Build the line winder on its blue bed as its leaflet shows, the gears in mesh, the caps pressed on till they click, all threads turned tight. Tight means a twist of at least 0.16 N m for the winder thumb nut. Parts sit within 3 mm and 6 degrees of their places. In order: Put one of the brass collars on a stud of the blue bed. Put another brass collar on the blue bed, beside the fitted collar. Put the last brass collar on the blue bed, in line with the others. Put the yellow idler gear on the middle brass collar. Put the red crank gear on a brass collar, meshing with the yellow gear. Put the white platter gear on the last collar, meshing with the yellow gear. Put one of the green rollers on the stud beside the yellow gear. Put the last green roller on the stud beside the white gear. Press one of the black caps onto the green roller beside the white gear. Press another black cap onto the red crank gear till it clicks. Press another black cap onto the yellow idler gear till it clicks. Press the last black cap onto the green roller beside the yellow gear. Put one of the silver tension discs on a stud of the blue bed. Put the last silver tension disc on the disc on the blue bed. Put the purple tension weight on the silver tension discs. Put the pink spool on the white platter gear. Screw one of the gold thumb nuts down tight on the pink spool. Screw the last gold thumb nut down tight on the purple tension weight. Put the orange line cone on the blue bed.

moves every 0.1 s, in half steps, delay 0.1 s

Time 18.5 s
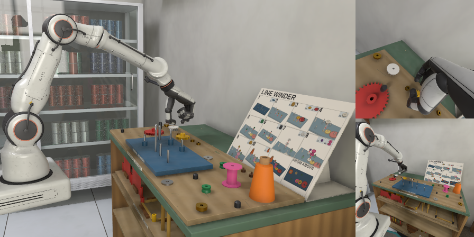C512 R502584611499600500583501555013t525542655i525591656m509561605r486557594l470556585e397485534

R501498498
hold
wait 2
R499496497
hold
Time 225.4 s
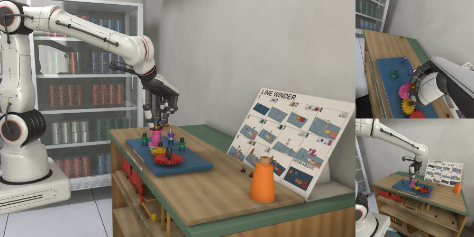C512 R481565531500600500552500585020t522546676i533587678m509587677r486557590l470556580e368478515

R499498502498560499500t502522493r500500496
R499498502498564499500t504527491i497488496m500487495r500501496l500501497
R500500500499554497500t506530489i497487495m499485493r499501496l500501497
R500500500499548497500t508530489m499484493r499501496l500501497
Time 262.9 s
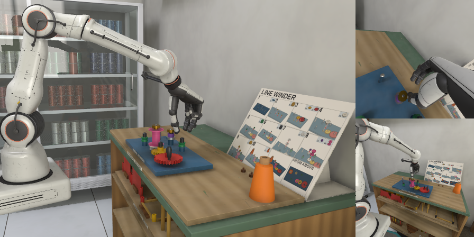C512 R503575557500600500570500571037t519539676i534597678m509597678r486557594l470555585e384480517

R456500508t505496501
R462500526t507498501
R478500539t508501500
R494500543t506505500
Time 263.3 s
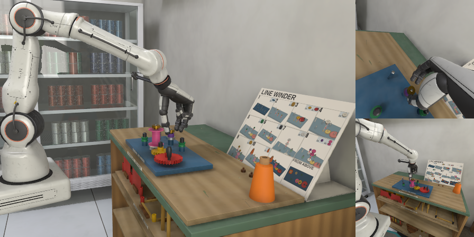C512 R495575559500600500570500571045t520530677i534597678m509597678r486557594l470555585e378479517

R494498536t503506499
R487498521t500505499
R480498490t498502499
R481500460501496498500t497500500
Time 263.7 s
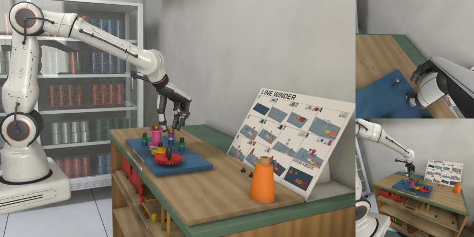C512 R494575565500600500571500571040t525536677i534597678m509597678r486557594l470555585e378479517

R496498451500478500500
R511498457499460502500
R514500471501448503500
R507500488501444503500
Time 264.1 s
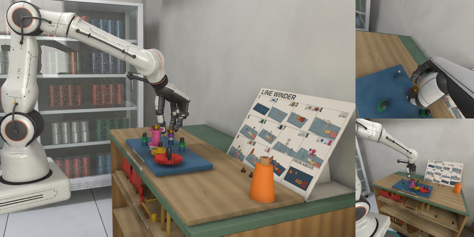C512 R493575556501600499555500584040t522536677i534597678m509597678r486557594l470555585e383479516

R504500495499458502500
R501500498499482502500
hold
R498498499502500501500
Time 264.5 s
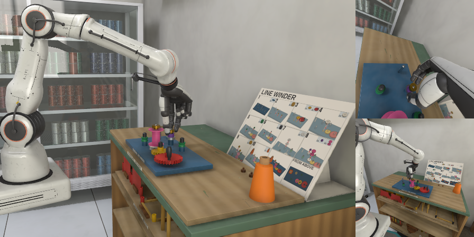C512 R494575555500600500533500594040t522536677i534597678m509597678r486557594l470555585e389481516

hold
R500500500500500500500
Rt499501500m500499500
Rt499505500i500496500m500495500
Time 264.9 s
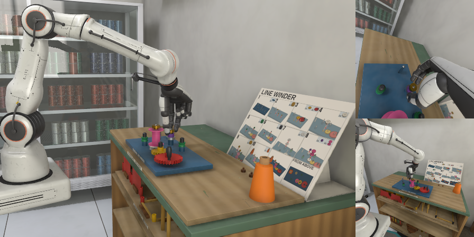C512 R494575555500600500533500594040t522536677i534597678m509597678r486557594l470555585e389481516

R498498499
Rt500504500i500496500m500495500
Rt500504500i500496500m500495500
Rt500504500i500496500m500495500
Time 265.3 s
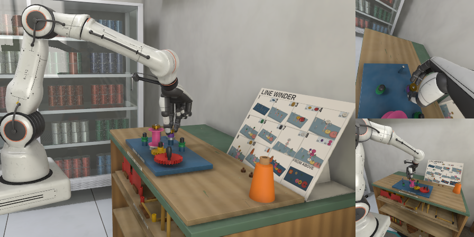C512 R494575555500600500533500594029t521541677i534592678m509591678r486557594l470555585e389481516

Rt500504500i500496500m500495500
Rt500499500i500496500m500499500
Ri500496500
Ri500495500m500500499
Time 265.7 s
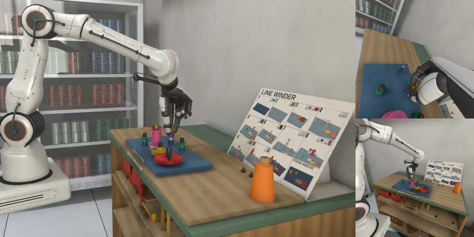C512 R494575555500600500533500594024t521542677i534586678m509589678r486557594l470555585e389481516

Rt501509498i499497499m499495498r500500499l500500499
Rt502520494i498493497m499489496r500500496l500500497
Rt503529490i498488495m499485494r500500496l501500496
R498498499500520500500t502523493i498490496m500488495r500500496l501501496
R497498501500548500500t502521494m500489496r500500496l501501496
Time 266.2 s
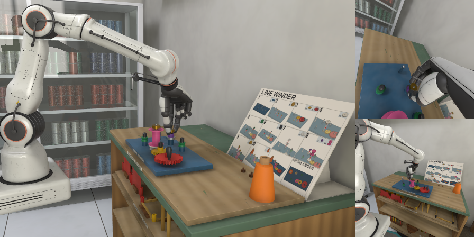C512 R494575555500600500535500594019t522545676i534585677m509587678r486557590l470555581e389481516

R497498501500564500500t501522494i498490497r500500496l501501496
R497498501499562497500t502526492i498488497m499487495r500501496l500501497
R497498501499554497500t503529490i498486496m499485494r500501496l500501497
R498498499499546497500t504531489i498486495m499484493r499501496l500501497
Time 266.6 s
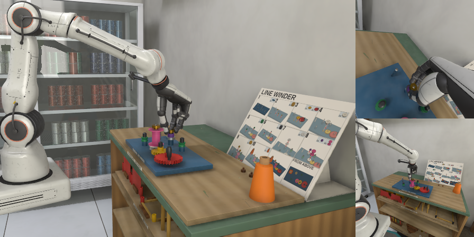C512 R494575555499600500574500567019t520545676i533585678m509587678r487557584l470557576e376478516

R498500499498542499500r499501496l500501497
R498500499498542499500
R499498497498542499500t506526491i498490496m500485493r500502498l500501498
R499498497498542499500t507523493i498492497m500486494
